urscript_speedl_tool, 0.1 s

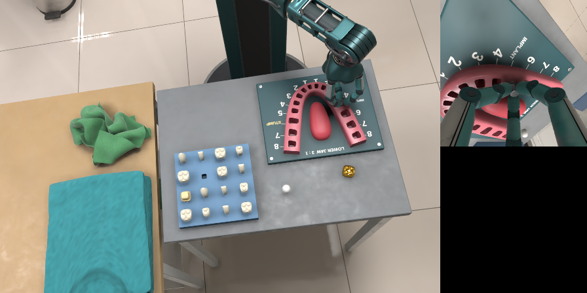R 194 1046 532, 6 95 -32, 20 -32 -92, 9, tips 0 -12 151, 12 7 153, -11 6 152. Base. Camera 1110, -12 92 37, 99 12 0

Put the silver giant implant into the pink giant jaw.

speedl(in_tool([0.000, 0.004, 0.011, 0.51, -0.50, 1.96]), a=5)
rq_move(255)
set_thumb([0.000, 0.000, 0.000])
set_index([0.000, 0.000, 0.000])
set_middle([0.000, 0.000, 0.000])
set_base([0.000, 0.000, 0.00])
